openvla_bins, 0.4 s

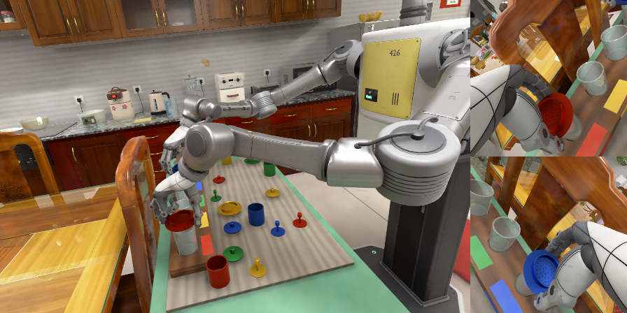R -200 38 941, 9 93 36, -79 29 -54, 75, tips 11 5 134, 25 96 136, 7 96 135, -11 47 60. L -133 152 627, 9 92 37, 96 2 -29, 75, tips 11 -5 134, 25 -97 136, 7 -97 135, -11 -46 60. Base. Camera 485, -11 -92 -37

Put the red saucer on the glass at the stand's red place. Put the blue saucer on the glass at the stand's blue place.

129 137 132 129 128 127 148 128 128 128 128 128 128 128 128 128 128 128 128 130 135 131 128 128 128 149 127 128 128 128 128 128 128 128 128 128 128 128 128 128 128
